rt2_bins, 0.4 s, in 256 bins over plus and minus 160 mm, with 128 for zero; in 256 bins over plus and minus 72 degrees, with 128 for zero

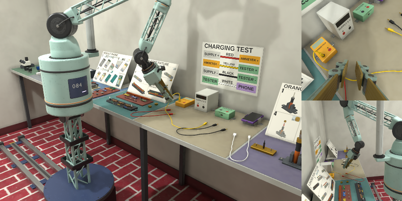R 444 464 111, 26 49 -83, 59 -77 -27, 24. Base. Camera 1479 -757 670, -66 67 -34, 71 70 -1

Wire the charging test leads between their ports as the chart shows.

0 137 114 112 111 116 151 220 128 128 128
